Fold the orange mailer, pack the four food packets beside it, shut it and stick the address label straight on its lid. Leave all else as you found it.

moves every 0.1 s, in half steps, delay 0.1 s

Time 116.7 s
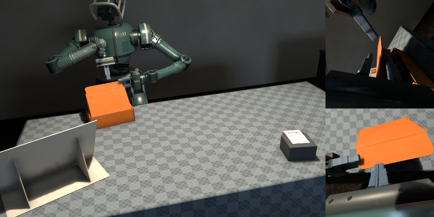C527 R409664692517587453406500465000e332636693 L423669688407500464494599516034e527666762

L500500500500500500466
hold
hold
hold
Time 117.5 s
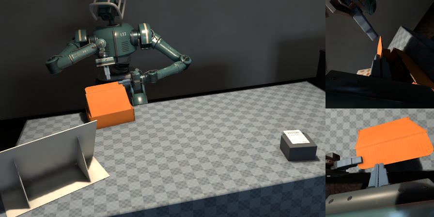C527 R409664692517587453406500465000e332636693 L423669688407500464494599516002e527666762

L501502497490500496500
L500506496471500488500
L502508495456500484500
L503510492451500482500
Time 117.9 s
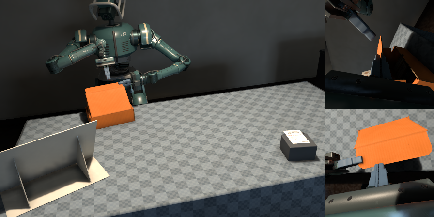C527 R409664692517587453406500465000e332636693 L423670687407500464501600497002e525669764

R508514492e502494499 L502510490450502480500
R521536474e501490497 L503508488450500480500
R526546465e504502498 L505508487454500483500
R518542471 L505510487456500484500
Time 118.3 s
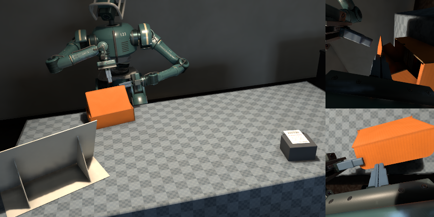C527 R412670688517587453406499466000e332635692 L424672685407500464513593465002e523672764

R510532478500498500500 L502508490468500485500
R505524485 L500504496483498492500
R502516490
hold
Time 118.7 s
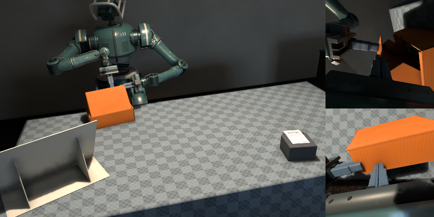C527 R414677684517587453406499465000e332639693 L424673684407500464520583448002e521675765

L502498499500500500500
hold
hold
R501504497 L500500500500500500516
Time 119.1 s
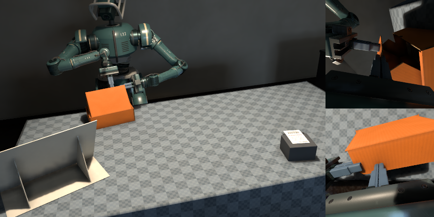C527 R414677684517587453406499465000e332639693 L424673684407500464520583448002e521675765

hold
R501504497 L508500503
L518500507
L544500516
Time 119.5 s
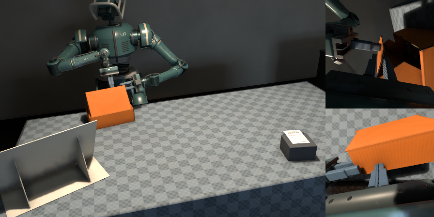C527 R414677684517587453406499465000e332639693 L426673684407500464520583448018e521675765

L565500520
L555502507
L537502484501502497540
L527508460501508493540
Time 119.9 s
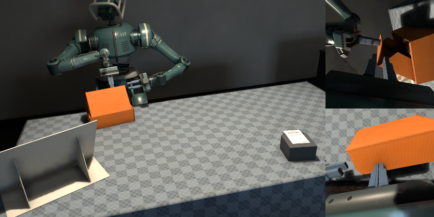C527 R414677684517587453406499465000e332639693 L438673686406501465520583448021e526672772

L522514445500514489540
L520518439501518487540
L521520437503518486540
L522520439501518487540
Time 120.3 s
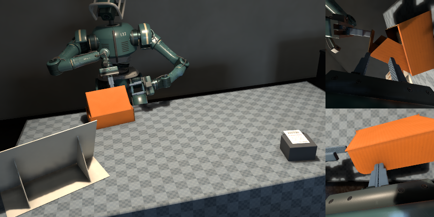C527 R414677684517587453406499465000e332639693 L443677673403509477521581446057e522670758

L521520437500518485540
L521518437502518484538
L522518439502518484500
L522520440501516487500
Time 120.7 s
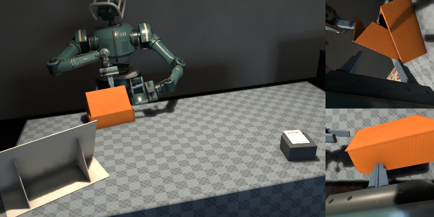C527 R414677684517587453406499465000e332639693 L447680661402519489522580443089e516666744

L518518445501514487500
L487518464500510489500
L453520487498504494500
L441522504497500497500
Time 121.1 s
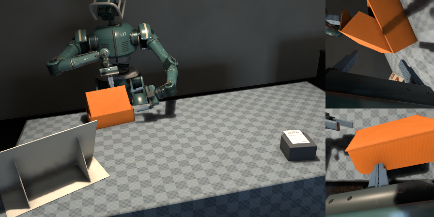C527 R414677684517587453406499465000e332639693 L445684652404527499522578441104e502659728

L447518507495498498500
L466512506
L487504501
hold
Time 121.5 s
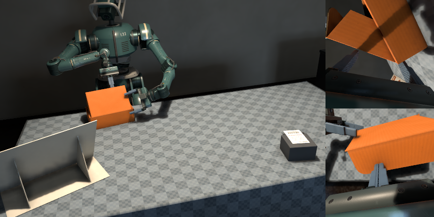C527 R414677684517587453406499465000e332639693 L437687653404528498523576439104e501662729

hold
R500510496 L499500503
R503520492 L499502503497500499500
R504526490 L500502504
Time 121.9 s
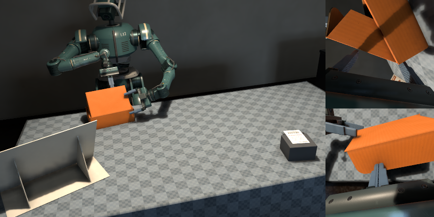C527 R415679683517587453406499465000e332640693 L437687653404528497524575439104e501662729

R503526488 L498502505495500498500
R503526488 L498504505492500497500
R502526490 L498506505490500496500
R503526492 L499506507487502495500
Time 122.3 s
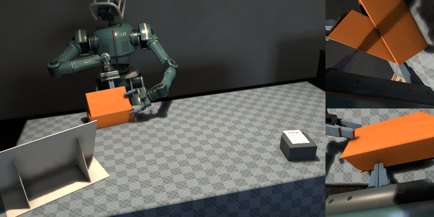C527 R415685681517587453406499465000e332643694 L436687654405530495526571434104e503663731

R501526493 L499506507484502494500
R501524497 L499508507484500494500
R500524500 L499510507484500494500
R499522503 L498510505484502494500
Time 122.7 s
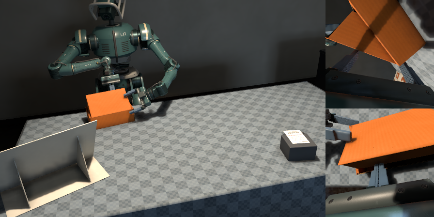C527 R416690681517587453406499465000e332646695 L436688655406533491529561426104e506664734

R497522503 L498510505484502494500
hold
R500504500
hold
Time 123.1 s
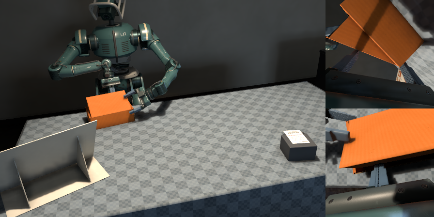C527 R415693681517587453406499465000e331647695 L436689656407535490530555422104e507665735

hold
R499498503 L499504503494500496500
R497498508e499492498 L499508503489500494500
R495494515 L499510503485500495500
R492488521 L500510504484500494500
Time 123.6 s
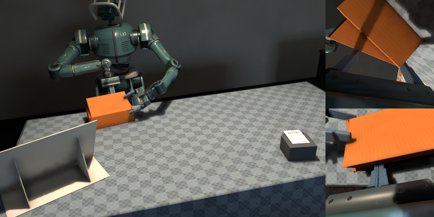C527 R415692683517587453406499465000e331646695 L435690657408537487531549419104e508666736

R487478530 L500510504481500491500
R482466538 L498512505479500492500
R475452539 L497514503477502492500
R473446533 L501514502476502490500
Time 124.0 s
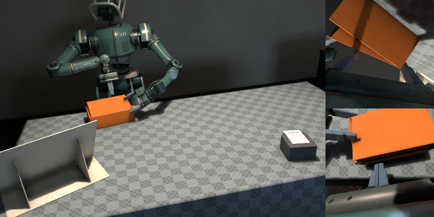C527 R410685691517587453406499465000e329644695 L435692657410539481533535412104e510667739

R484464518 L500512500478500490500
R496488506 L500512500480500493500
R500500500 L500510500484500494500
L502508499489500494500
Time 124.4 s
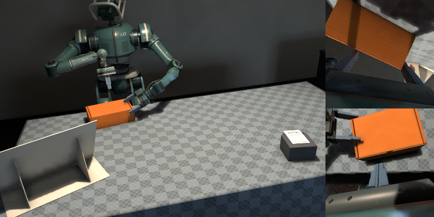C527 R408680693517587453406499465000e328642695 L435694658412541476535520408104e511668742

hold
L502506499497500499500
hold
R500500500
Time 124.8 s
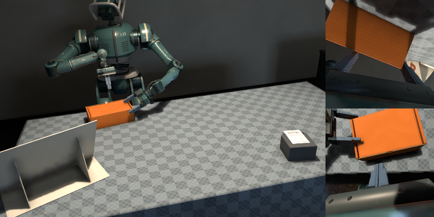C527 R408680693517587453406499465000e328642695 L435694658412541475535518408104e511669742

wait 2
R478466490499502509532 L501496491514500503500
R451436477500504520500e482432493 L504480483527502506500
R428438468499506522500e458418505 L521446487518502507500
R409458460499506522500e437440525 L537422500506502499460
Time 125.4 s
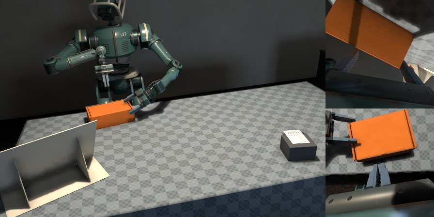C527 R401672689508587452406491467015e323631695 L436691656411541481533530410104e511665738

R401466457499504522500e429464537 L533418506501506478460
R401470457499504522500e430472541 L518430507500512459460
R399472456497506523500 L524444511501514452460
R399474456497506523500 L539452520500514450460
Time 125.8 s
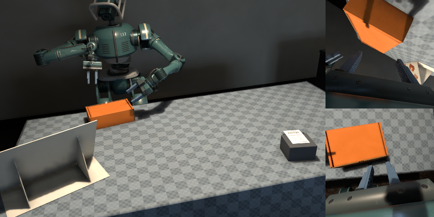C527 R380664680492587451408475470032e308624704 L442675657420558486533524409078e516651733

R401474455497506523500 L548458525500514450460
R401474455497506523500 L549462527500514450460
R399474456499506522500 L549464529502514449460
R399474456499506522500e465490541 L550466531502514449460
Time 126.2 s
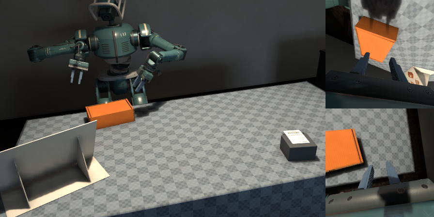C527 R358659670476583450413459474032e297622714 L452666663447584494531513406042e519636730

R399474456498504525500e468486542 L549466529502516449462
R399474456498504525500 L549468529502516449500e493440488
R399474456497506523500 L550468531502514449500e492446491
R401474455496506521500 L547466528499514452500e494444496
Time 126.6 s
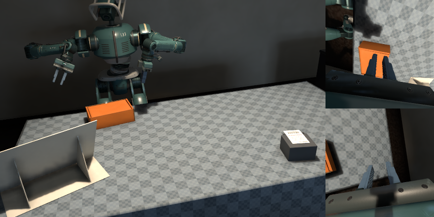C527 R335653659460576450420444478032e290620722 L463658670482598499524503403006e518623728

R402476455497504523500 L527482517501508471500e495466498
R401474455499504522500 L509494505e497486499
R401474455499506522500 L502502499502500499500
R407474459496506521500
